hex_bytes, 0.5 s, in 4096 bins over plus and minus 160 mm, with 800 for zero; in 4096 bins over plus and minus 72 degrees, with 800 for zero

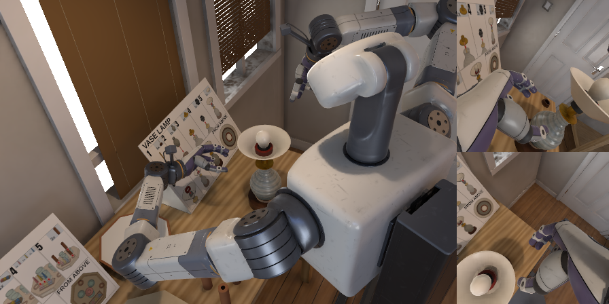R 136 686 980, -40 87 -29, 26 41 87, 60, tips 15 9 124, 24 84 125, 6 84 126, -10 40 66, -22 39 59. L -91 869 911, 95 31 -3, -3 0 -100, 60, tips 15 -9 124, 24 -84 125, 6 -84 125, -10 -40 66, -21 -39 60. Base. Camera 1066, -6 67 74, 100 9 0

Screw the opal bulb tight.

done
